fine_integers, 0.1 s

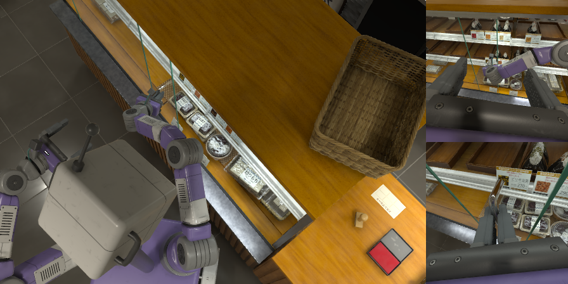R 645 90 414, 82 -22 -53, -26 -96 0, 10. L 277 233 781, 82 -50 -29, -56 -81 -20, 94. Camera -137 -215 1922, 37 3 -93, 15 -99 3
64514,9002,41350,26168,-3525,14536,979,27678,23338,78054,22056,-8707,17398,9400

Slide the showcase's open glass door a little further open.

64954,9587,41358,26197,-3490,14418,685,27683,23380,78047,22054,-8703,17398,9400
